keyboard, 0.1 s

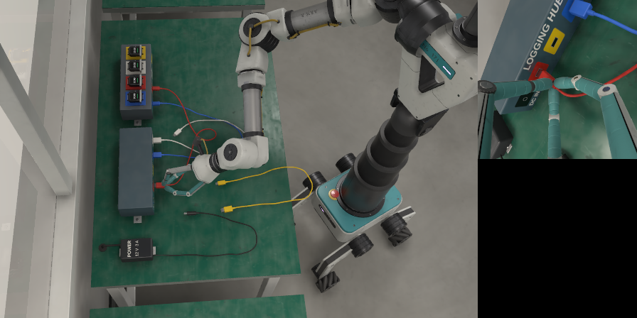R -126 1513 662, -70 72 -2, 72 70 4, 5, tips 0 -14 196, 6 -2 201, -6 -2 200. Base. Camera 1544, 5 89 45, 100 -6 0

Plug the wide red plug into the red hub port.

> z16
